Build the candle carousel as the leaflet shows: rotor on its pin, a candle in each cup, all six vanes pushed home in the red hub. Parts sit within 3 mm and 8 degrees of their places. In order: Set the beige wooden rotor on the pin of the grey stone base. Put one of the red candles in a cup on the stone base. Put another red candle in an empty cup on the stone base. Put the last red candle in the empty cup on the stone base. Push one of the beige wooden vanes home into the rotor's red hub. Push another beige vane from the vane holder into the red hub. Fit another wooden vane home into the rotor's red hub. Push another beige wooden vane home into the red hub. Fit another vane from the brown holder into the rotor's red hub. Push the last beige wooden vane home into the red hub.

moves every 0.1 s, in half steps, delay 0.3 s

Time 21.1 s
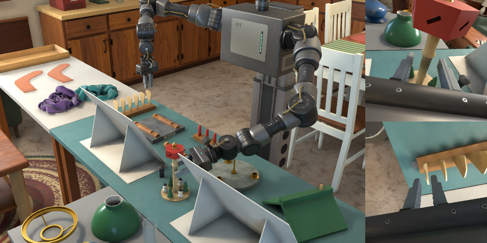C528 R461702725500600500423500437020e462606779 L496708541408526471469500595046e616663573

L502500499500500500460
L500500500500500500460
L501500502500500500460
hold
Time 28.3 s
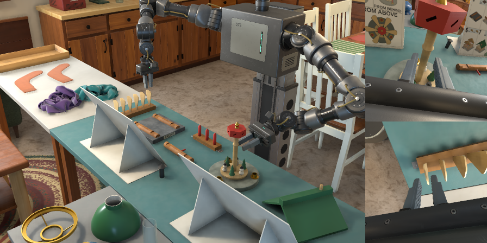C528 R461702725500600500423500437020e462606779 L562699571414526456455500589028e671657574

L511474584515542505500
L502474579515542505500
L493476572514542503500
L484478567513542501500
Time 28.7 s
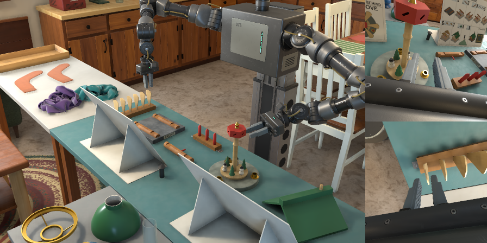C528 R461701725500600500423500437020e462606779 L570693587406527478475492596028e683647576

L476480562511542500500
L470484558511542495500e476488484
L467486552507542491500e468488479
L467490546505542485500
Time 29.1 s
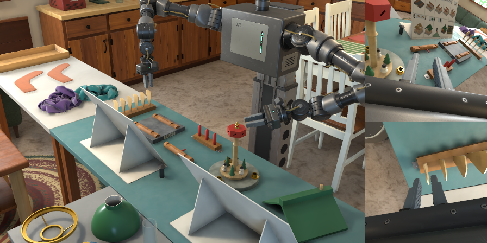C528 R461701725500600500423500437020e462606779 L569689600404526506501483599028e686640576

L467494541501540480500
L468496537500538478500
L469498534497538477500
L469500530496536476500
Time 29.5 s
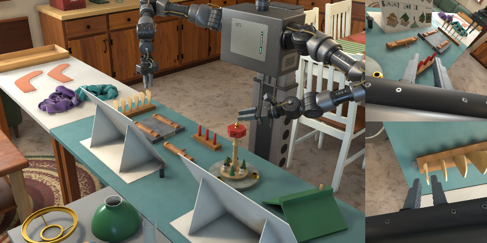C528 R461701725500600500423500437020e462606779 L563687610411531532526478594028e681638572

L468500528496534474500
L467502526493532473500
L469504524491532471500
L470508521486528471500
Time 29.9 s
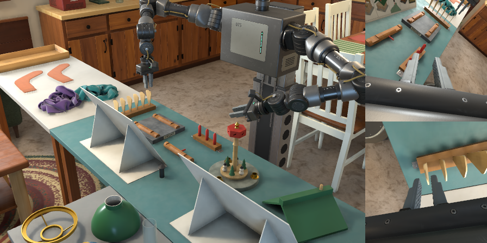C528 R461701725500600500423500437020e462606779 L557686617427544552545474586028e668637567

L471508518483526470500e385462482
L473510518481522469500e379458489
L473512513480520467500
L475514512477518466500
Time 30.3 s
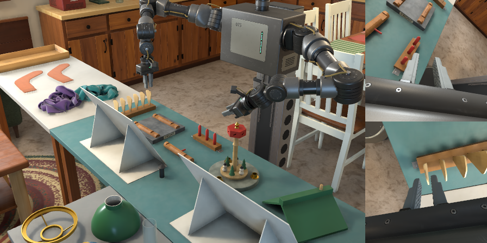C528 R461701725500600500423500437020e462606779 L550687621448560561556470577028e649635562

L476516510474514467500
L478518509470510469500
L479520506469504472500
L477520503467502472500
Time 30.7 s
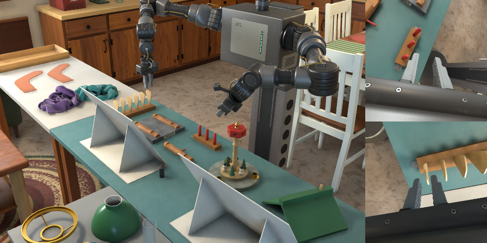C528 R461701725500600500423500437020e462605779 L545690624471577557559467574028e626627561

L479522502466498475500
L483524500464496476500
L487526501464496476500
L491526499464496476500e405456558
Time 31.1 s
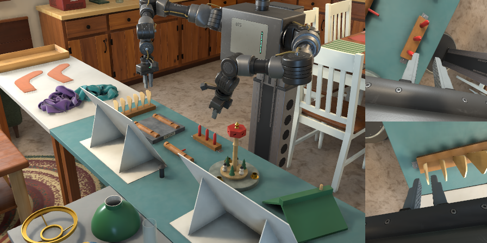C528 R461701725500600500423500437020e462605779 L541694625488591540555472579028e604620566

L493526499465494478500e407452568
L497526497463494478500e410450576
L501532497464494480500e413464583
L503540497466494481500e422476579
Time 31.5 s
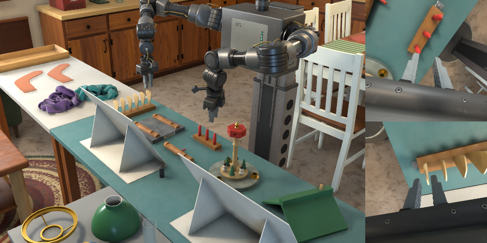C528 R461702725500600500423500437020e462606779 L539699625503598518549483585028e585614576

L504544494474494485500e438498566
L506542493484498492500e464512538
L507532495492500497500
L506516498
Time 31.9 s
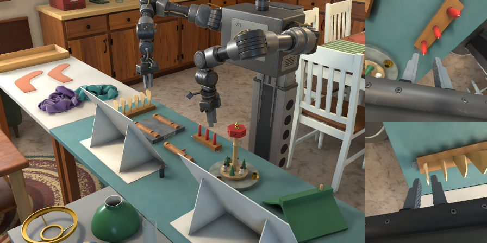C528 R461702725500600500423500437020e462606779 L538706624516599496544497590028e569606591

hold
hold
hold
L502514499
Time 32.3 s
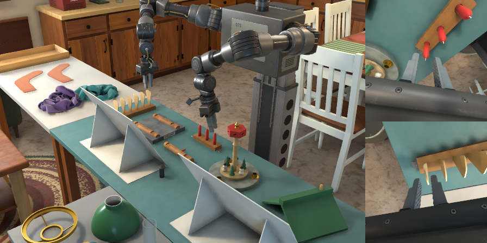C528 R461701725500600500423500436020e462606779 L539711623519598491543500590028e564608596

L505528496
L509544494
L509550496
L509546496
